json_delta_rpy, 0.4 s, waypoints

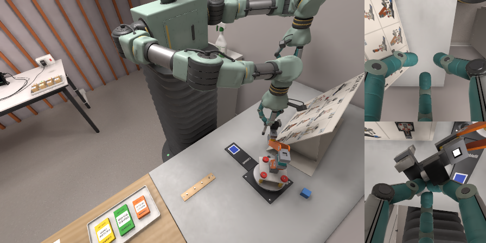R 500 128 171, 2 -2 -100, -33 -94 1, 5, tips 0 -9 145, 8 6 145, -9 8 145. L 406 327 314, 0 0 -100, -87 -50 0, 25, tips 0 21 146, 18 -10 146, -18 -10 146. Base. Camera 737 -382 725, -63 30 -72, 55 82 -14

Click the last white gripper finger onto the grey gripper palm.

{"right": {"position": {"x": -2.1, "y": 1.9, "z": 3.5}, "rotation": {"roll": 0.1, "pitch": 0.1, "yaw": 0.2}, "grip": 0.07, "thumb": {"thumb_x": 0.0, "thumb_y": -3.7, "thumb_z": 0.2}, "index": {"index_x": 2.6, "index_y": 1.5, "index_z": 0.3}, "middle": {"middle_x": -2.2, "middle_y": 1.5, "middle_z": 0.1}}, "left": {"position": {"x": -0.6, "y": 0.2, "z": -0.1}, "rotation": {"roll": 0.0, "pitch": -0.1, "yaw": 0.0}, "thumb": {"thumb_x": 0.0, "thumb_y": 0.1, "thumb_z": 0.0}, "index": {"index_x": 0.2, "index_y": -0.2, "index_z": 0.1}, "middle": {"middle_x": -0.2, "middle_y": -0.2, "middle_z": 0.1}}, "base": {"forward": -0.1, "left": 0.0, "turn_left": 0.0}}
